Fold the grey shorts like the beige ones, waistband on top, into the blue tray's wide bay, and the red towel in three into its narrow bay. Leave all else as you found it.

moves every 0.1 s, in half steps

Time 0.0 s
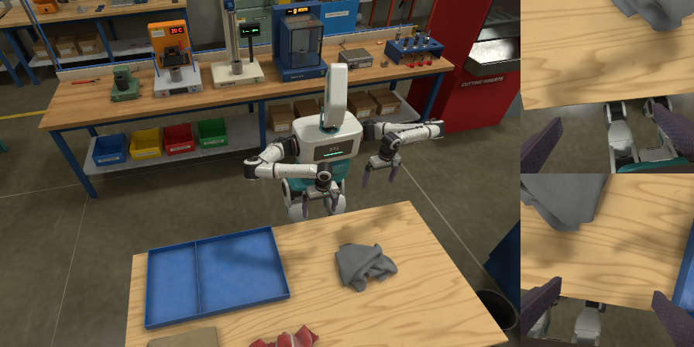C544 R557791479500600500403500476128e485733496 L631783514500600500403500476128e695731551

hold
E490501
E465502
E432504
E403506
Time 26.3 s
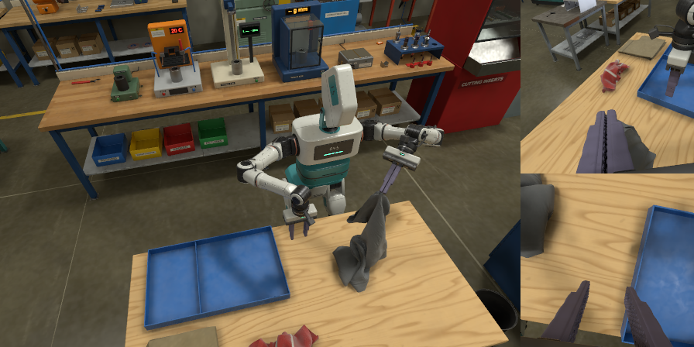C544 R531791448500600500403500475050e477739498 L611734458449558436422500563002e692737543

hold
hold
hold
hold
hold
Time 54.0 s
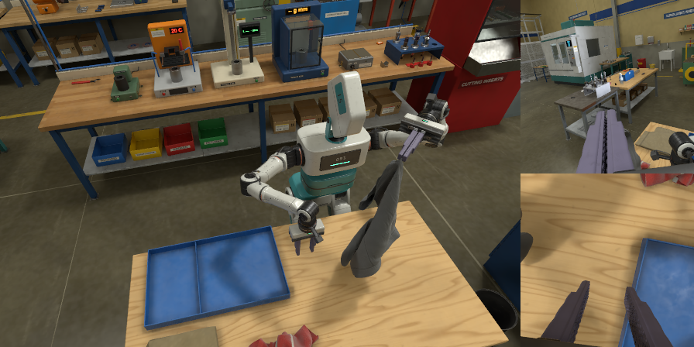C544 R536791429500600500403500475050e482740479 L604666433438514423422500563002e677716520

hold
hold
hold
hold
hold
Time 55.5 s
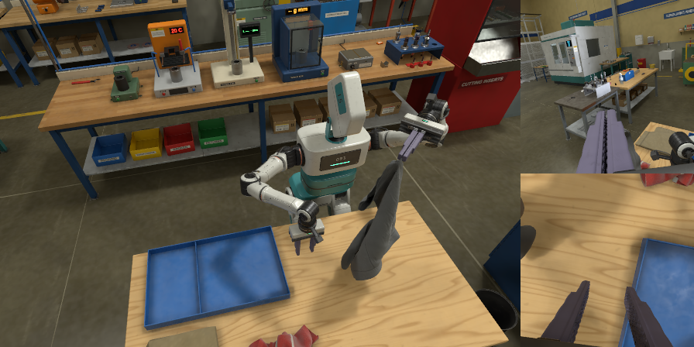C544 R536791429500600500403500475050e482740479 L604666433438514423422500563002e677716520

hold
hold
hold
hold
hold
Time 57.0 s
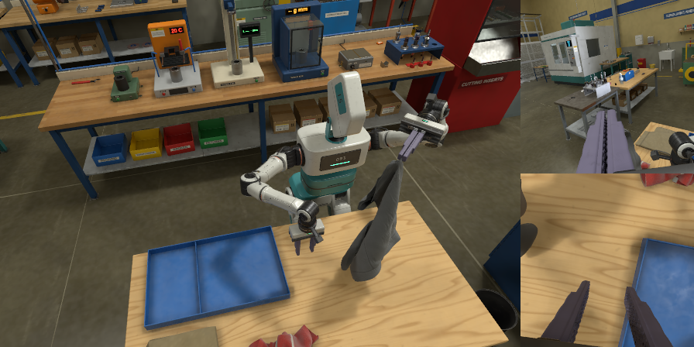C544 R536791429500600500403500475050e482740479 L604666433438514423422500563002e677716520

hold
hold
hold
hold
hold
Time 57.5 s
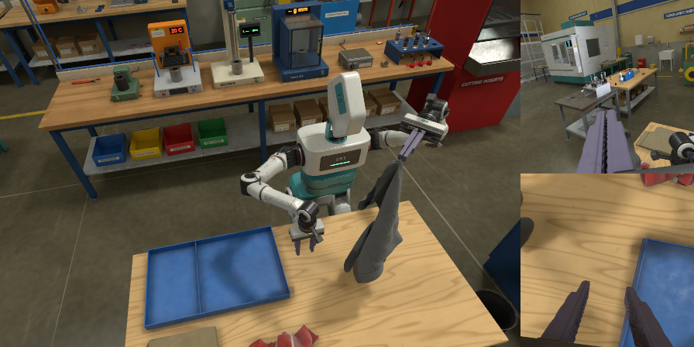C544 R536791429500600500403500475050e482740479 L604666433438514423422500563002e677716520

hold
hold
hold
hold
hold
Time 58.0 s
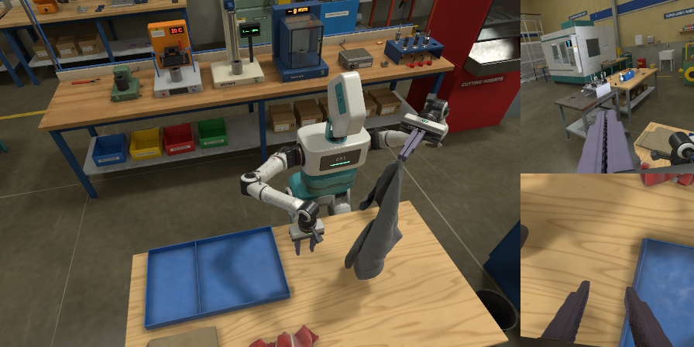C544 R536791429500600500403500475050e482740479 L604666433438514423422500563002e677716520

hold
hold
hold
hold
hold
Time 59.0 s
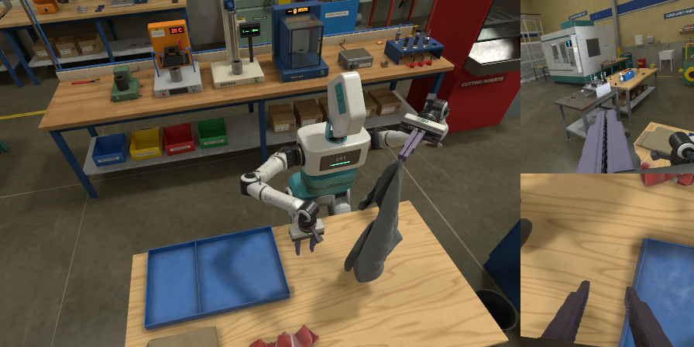C544 R536791429500600500403500475050e482740479 L604666433438514423422500563002e677716520

hold
hold
L480520470500496500500
L461540441502494499500
L455548431503492497500
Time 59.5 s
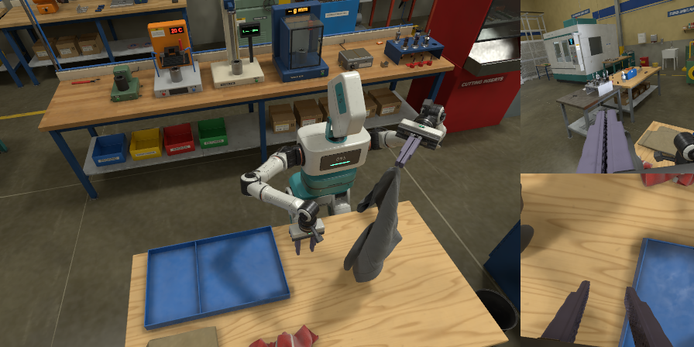C544 R536791429500600500403500475050e482740479 L600670427439515422421499561002e674716517

L461544441502492499500
L466544455502492499500
L471544460500492498500
L475544467500492498500
L481544475502492499500e493504494
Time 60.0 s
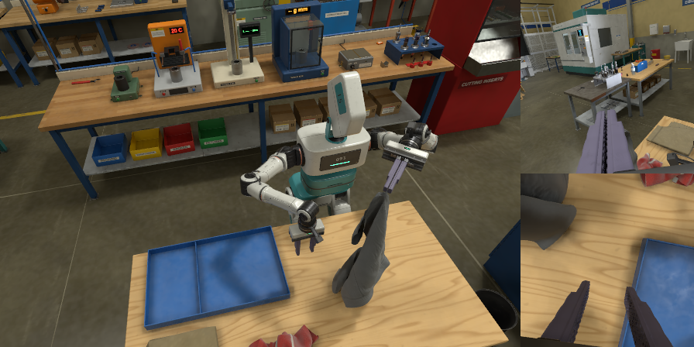C544 R536791429500600500403500475050e482740479 L591683414446519418417500555002e667719511

L487544486502492499500
L493542494502494499500
L501544504505498497500
L506544516507502496500
L511542530508504494500
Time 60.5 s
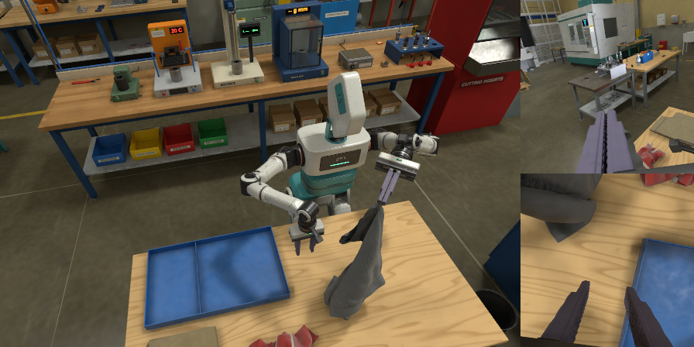C544 R536791429500600500403500475050e482740479 L590695413449524417415500552002e670721511

L513540538507504496500
L515540547507504496500
L518542554507504496500e547506526
L520542561507504496500
L523542565508504494500
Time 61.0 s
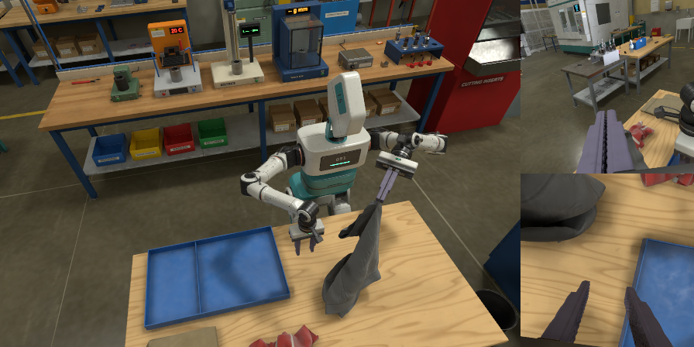C544 R536791429500600500403500475050e482739479 L594707426448531421417500555002e683724517

L523542563508504494500
L522542563507504496500
L522542561509504496500
L521542557510504494500
L520544552508504494500
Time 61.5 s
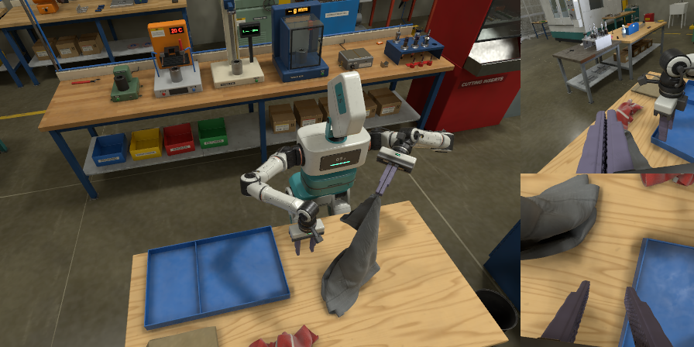C544 R536791429500600500403500475050e482740479 L600719443447539425418500558002e694729525

L519544548505504495500
L519544548507504496500e531514532
L519544548507504496500
L519542548505504495500
L520544546505504495500
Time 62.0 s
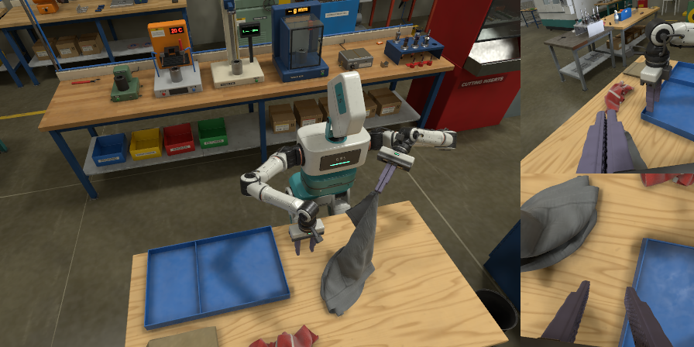C544 R536791429500600500403500475050e482739479 L606731457446545429420500560002e703734534

L520544546507504496500
L522546546507504496500
L521546546507504496500
L521544546505504495500
L522544545506504493500
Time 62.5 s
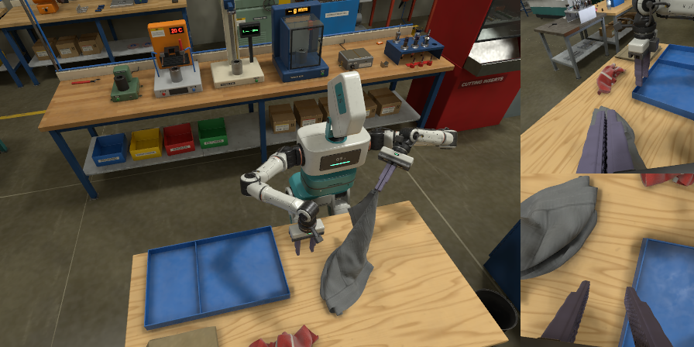C544 R536791429500600500403500475050e482739479 L611743469446551433422500563002e710740544

L522546543508504494500
L524546543507504496500
L527544542505504495500e518518554
L527544540505504495500
L527544540505504495500
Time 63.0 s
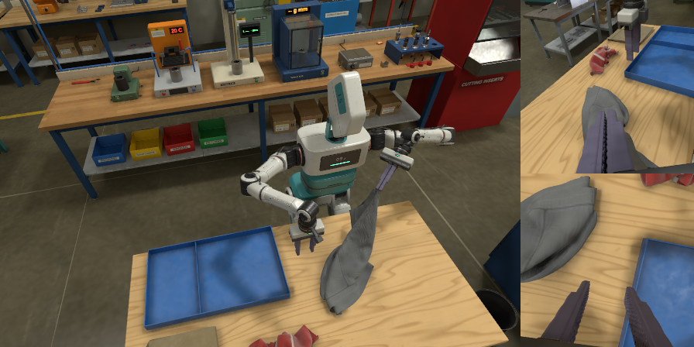C544 R536791429500600500403500475050e482739479 L618756481446557438425501566002e715747557

L529546542505506495500
L529546542505508495500
L531544541505508495500
L531544541505506495500
L534544539507506496500
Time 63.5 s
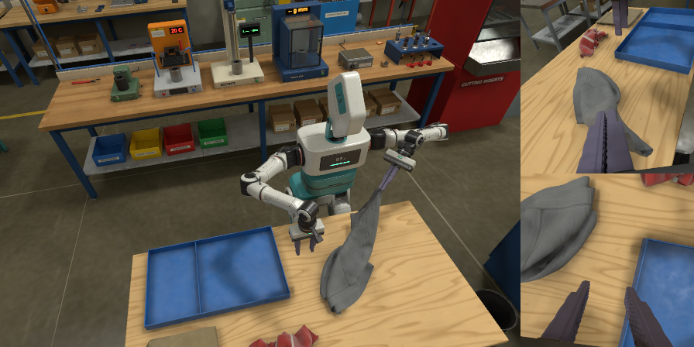C544 R536791429500600500403500475050e482739479 L626768492445562444429501570002e717754575

L524532527505506495500
L512514511
hold
hold
L500498500
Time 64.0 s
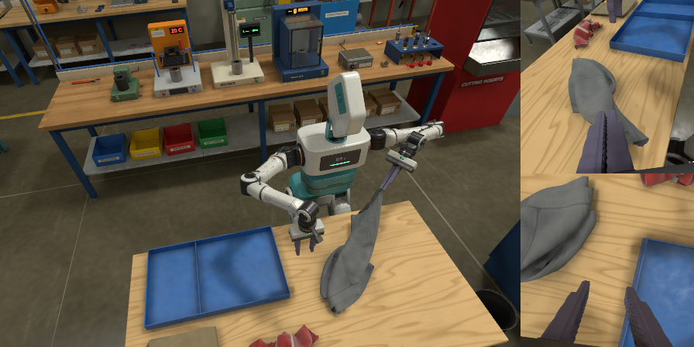C544 R536791429500600500403500475050e482739479 L630773496445564447431500572002e716756582

hold
L500498500502500500500
hold
hold
L500500500
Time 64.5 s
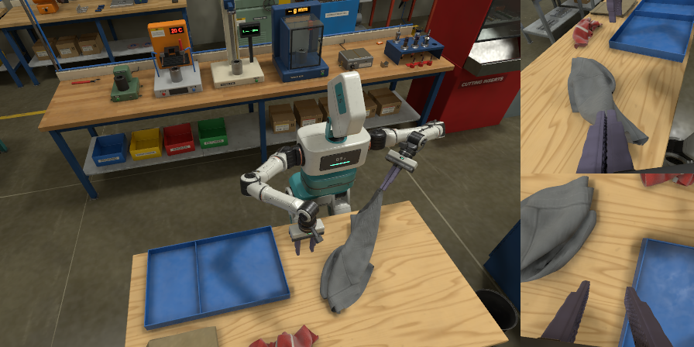C544 R536791429500600500403500475050e482739479 L630772496445565447431500572002e716756581

hold
hold
hold
L511518505506502493500
L522538510510504486500
L526546513512506484500
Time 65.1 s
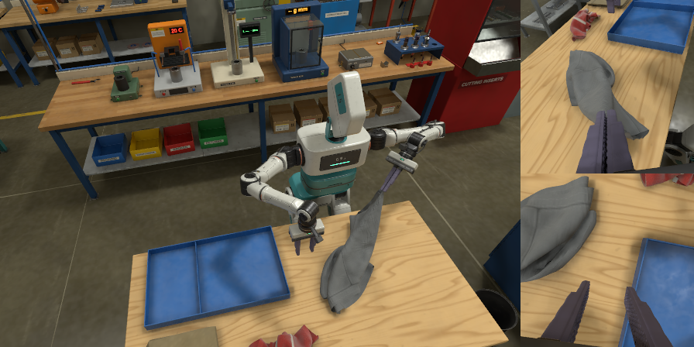C544 R536791429500600500403500475050e482739479 L632776497447569450432501573002e716756581

L526544513514506485500
L526544513514506485500
L526544513512506484500
L526544513512506484500
L526544511514506485500
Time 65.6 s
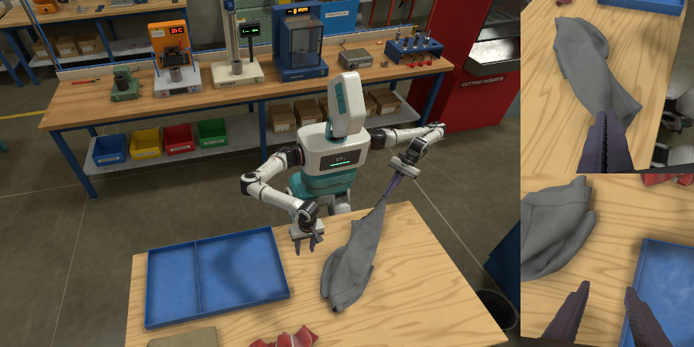C544 R536791429500600500403500475050e482739479 L639789500455581462436501577002e717757579

L526544511514506485500
L526544513514506483500
L528544513512506484500
L528544511510506486500
L528542511509504488500
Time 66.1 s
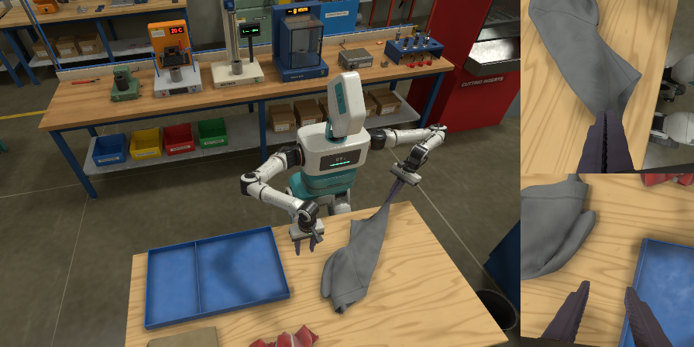C544 R536791429500600500403500475050e482739479 L646801503465590475441500581002e717758576

L526542513507502489500
L526544511506500491500
L526544513506500493500
L528542511506502493500
L528542511504502491500
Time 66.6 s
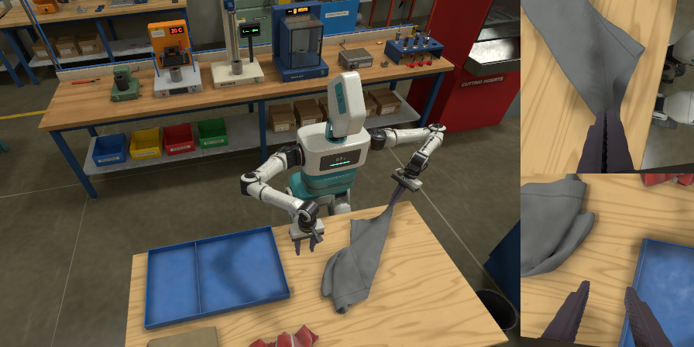C544 R536791429500600500403500475050e482739479 L653813506472594481442499582002e717759579

L528544511504502491500
L528542511506502491500
L528542511506500491500
L528542511504500491500
L528542511504502491500
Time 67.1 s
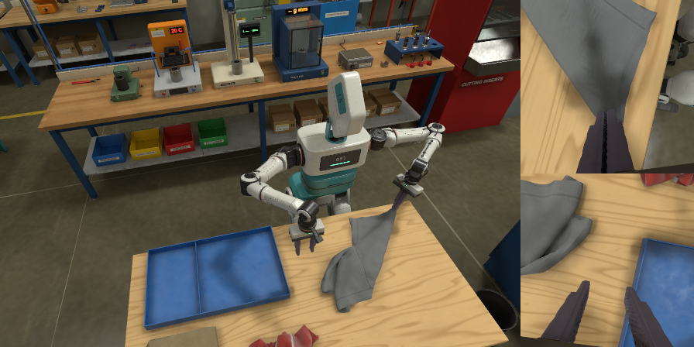C544 R536791429500600500403500475050e482739479 L661825509479597486443500582002e717760581

L526540511506502493500
L517526506
L508508502500500498500
L502500500500500498500
hold
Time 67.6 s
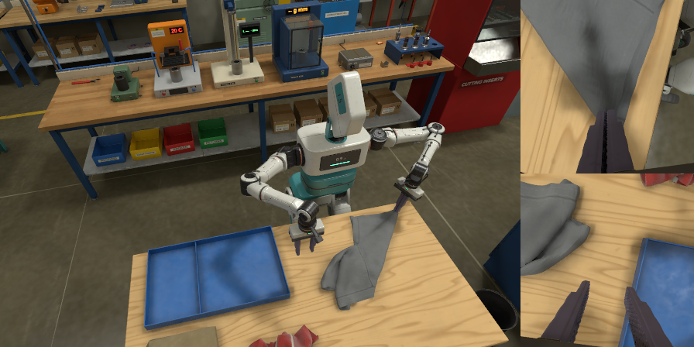C544 R536791429500600500403500475050e482739479 L665831511482598489444499583002e716761582

hold
hold
L500498502500500500508
hold
L502500500
hold
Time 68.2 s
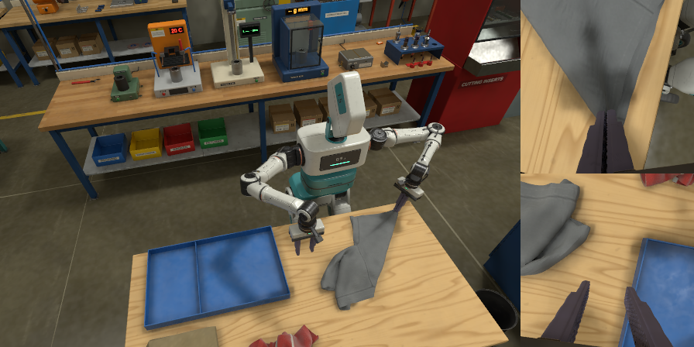C544 R536791429500600500403500475050e482739479 L665830511482598489444499583006e716761582

hold
hold
L500500500500500500510
hold
L500500500500500500510
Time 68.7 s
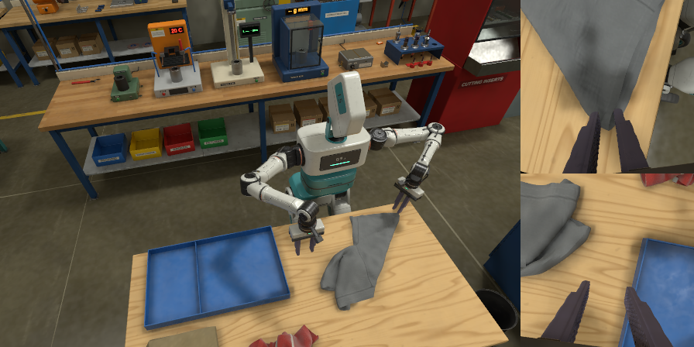C544 R536791429500600500403500475050e482739479 L665831511482598489444499583020e716761582

L502500500
hold
hold
hold
R523506481494500499500 L509480498500498500505
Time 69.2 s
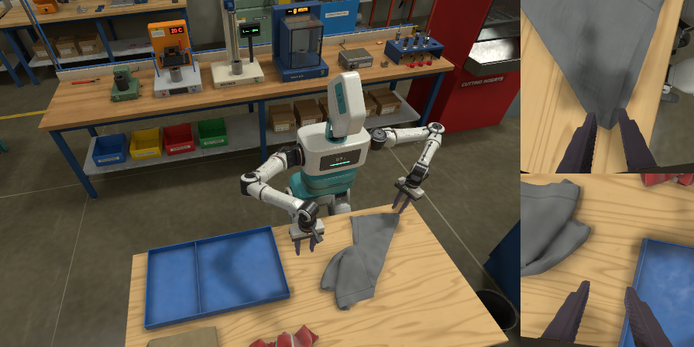C544 R536791429500600500403500475050e482739479 L665831511482598489444499583030e716761582

R546510462486500497500 L517460496500498500511
R554514456484500496500 L520454495500498500500
R552518457484500496500 L516456492498498500506
R549522459484500496500 L514456487
R547524460484500496500 L510456484500498500504
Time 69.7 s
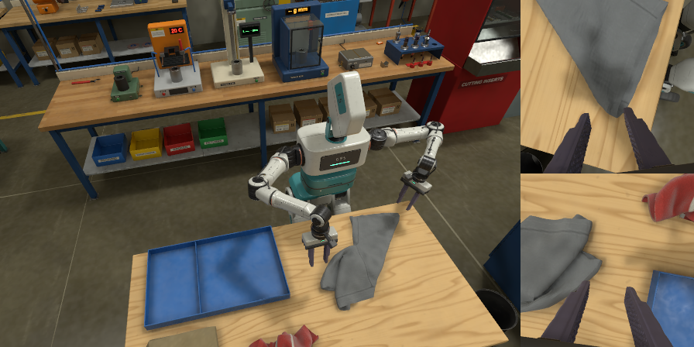C544 R549795418503599487403500475050e490741474 L670819509483598488442500582047e716759583

R546526462484500496500 L507456481500496502500
R546528464483500496500 L505456481497494503503
R544532465483502496500 L504454476495492505500
R543538467483500496500 L501454471494490507503
R541544469483500494500 L496456466494488509500
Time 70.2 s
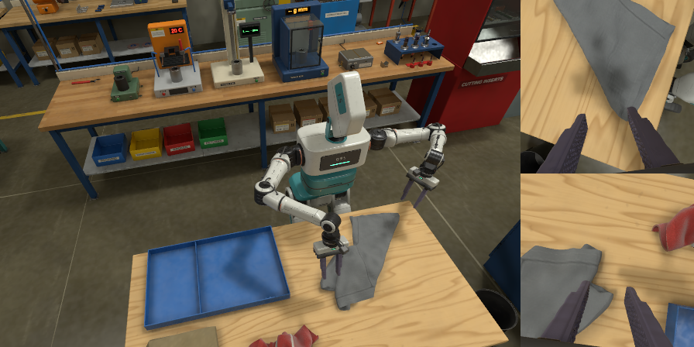C544 R563805407507595470403500476050e496744470 L671805502480596483436500577057e717759579

R540548471483500494500 L493456463494488509503e501490480
R538550472483500496500 L491454461494490507500e500488475
R537550476484500496500 L491458461494492507500
R522532485490500498500 L494476474495494505500
hold
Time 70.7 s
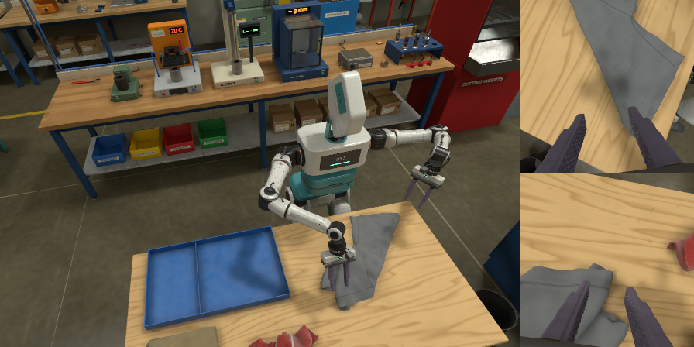C544 R571816401510591459403500476050e500750468 L669796493476594476430500572060e717757573

R500498502
R500500502 L500500502
R500504498
R500518492
R501532486
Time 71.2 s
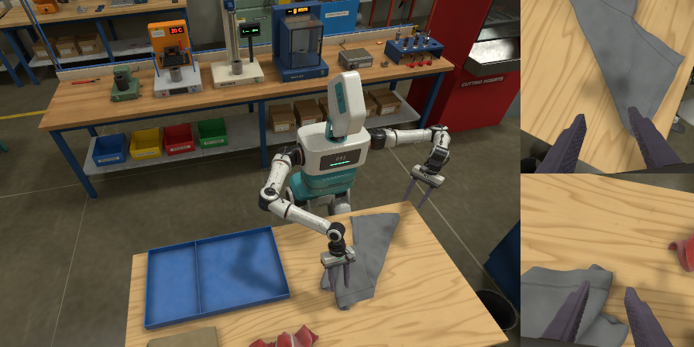C544 R571818400510591459403500476050e500751468 L669796493476594476430500572060e717757573

R504540484
R504542484
R502542484
R502542484
R504542483
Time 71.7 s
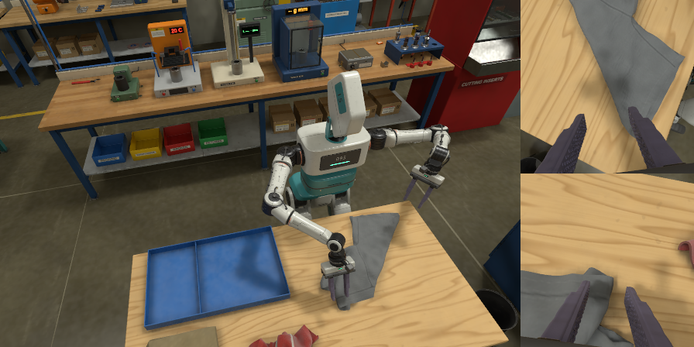C544 R572830396510591459403500476050e504756466 L669796493476594476430500572060e717757573

R504538484
R502522490
hold
R500500500499498498497
hold
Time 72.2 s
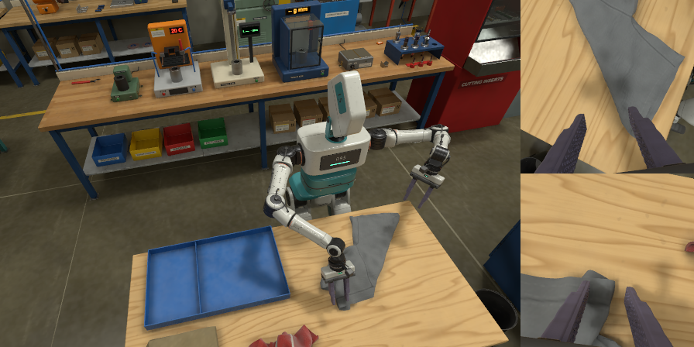C544 R572834394511590459403501475050e506759466 L669796493476594476430500572060e717757573

R498500500500500500500
hold
hold
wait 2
R502502500
R502506499
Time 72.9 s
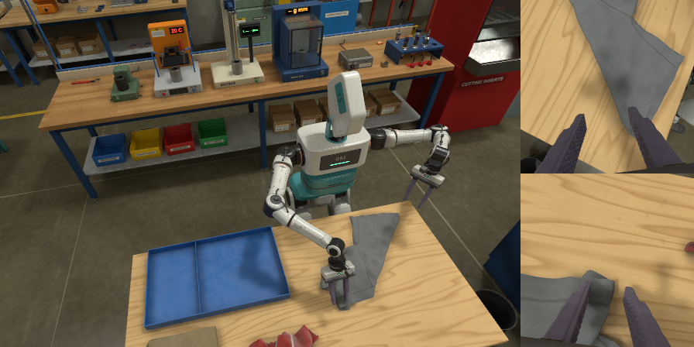C544 R572834394511591459403500475047e505759466 L669796493476594476430500572060e717757573

R500510498
R500512498
R500512498
R499512498
R499512498
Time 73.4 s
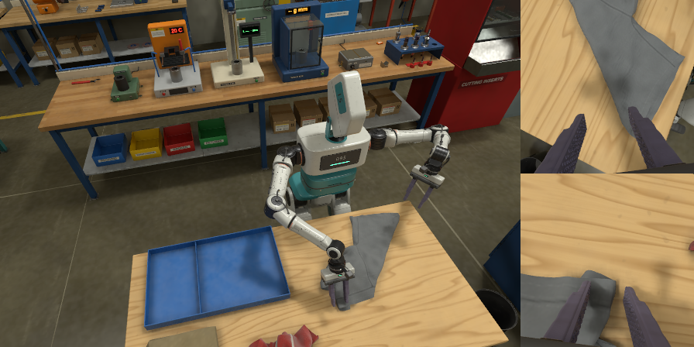C544 R572837394511591459403500475047e506761466 L669796493476594476430500572060e717757573

R500512498
R501512496
R501512496
R500512498
R500512498
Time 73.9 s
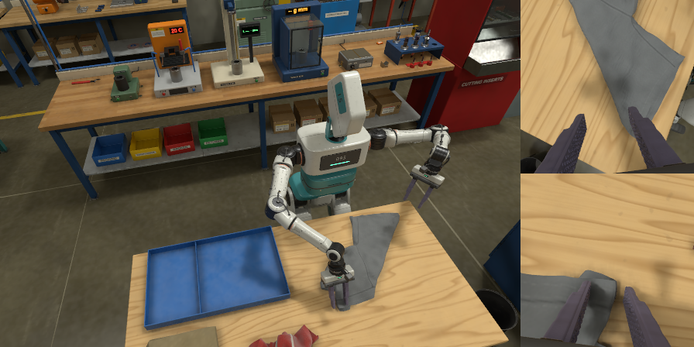C544 R572840393511591459403500475047e507763466 L669796493476594476430500572060e717757573

R500512498
R500514498
R500500500
hold
hold
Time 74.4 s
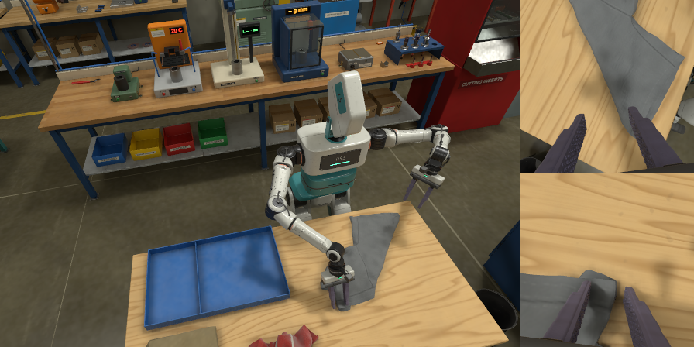C544 R573841393511591459403501475047e507763466 L669796493476594476430500572060e717757573

R500502502
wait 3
R500504502
hold
hold
R498506500500500500497
hold
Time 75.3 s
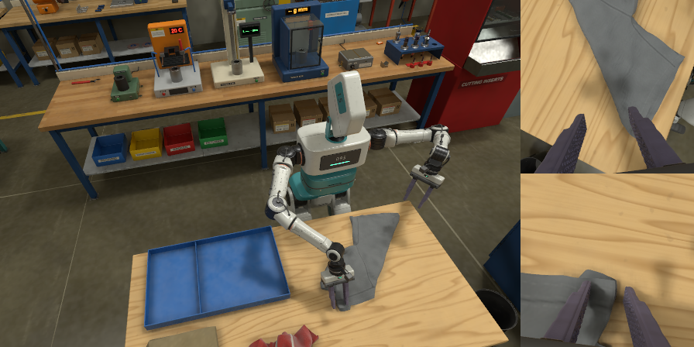C544 R573841393511590459403501475047e507763466 L669796493476594476430500572060e717757573

R500506500502500500492
R500506500
hold
R496506499500500502500
R496506499500500502495
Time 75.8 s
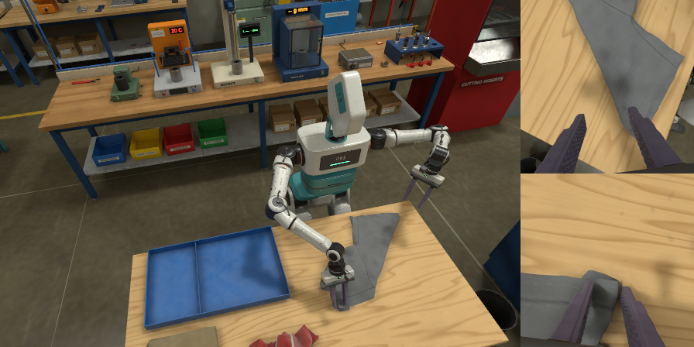C544 R573841393512590459403501475035e507763466 L669796493476594476430500572060e717757573

hold
R496506499500500502492
hold
hold
hold
R496506499501502502496
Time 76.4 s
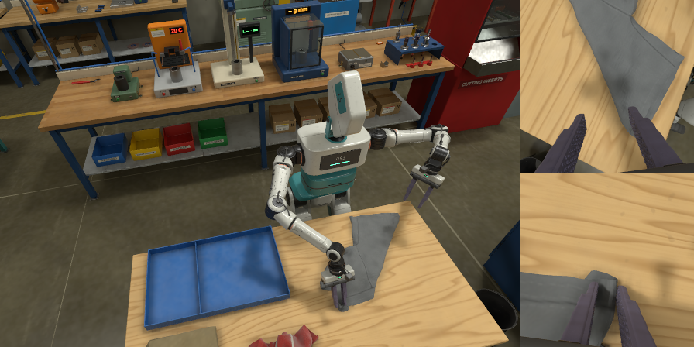C544 R573841393512590459403501475027e507763466 L669796493476594476430500572060e717757573

R496508499
R496508499501500502495
hold
R494508499500500502494
hold
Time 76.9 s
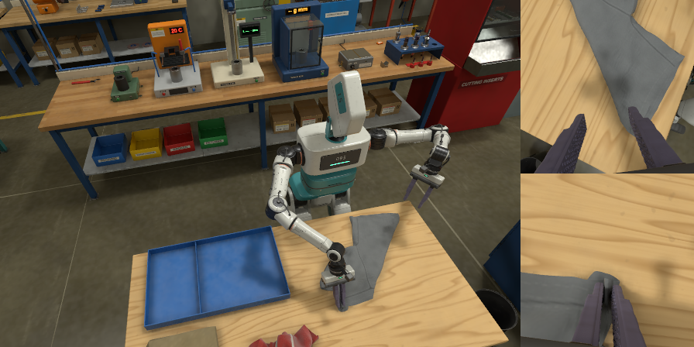C544 R573841393511590459403501475013e508763466 L669796493476594476430500572060e717757573

R494510499500500500496
hold
R496508501501502502497
hold
hold
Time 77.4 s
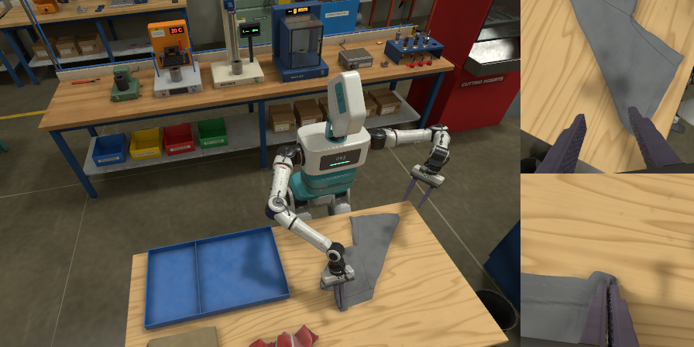C544 R573841393511590459403501476004e507763466 L669796493476594476430500572060e717757573

hold
R498506500
hold
R498508500
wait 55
R501490504500500500500
R502476509
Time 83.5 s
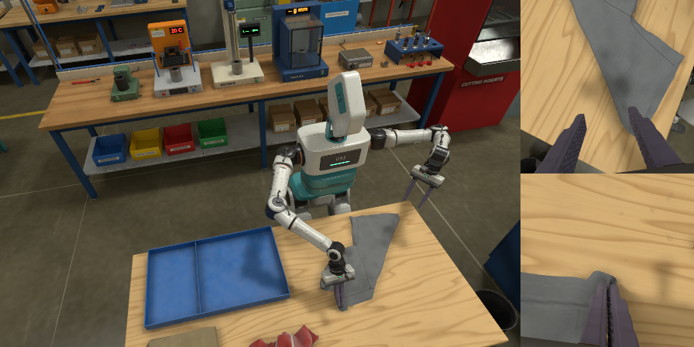C544 R573839394511590459403500476004e507763466 L669796493476594476430500572060e717757573

R503466511499498498500
R505460512
R505458512499500498500
R507458514
R507456514500500498500
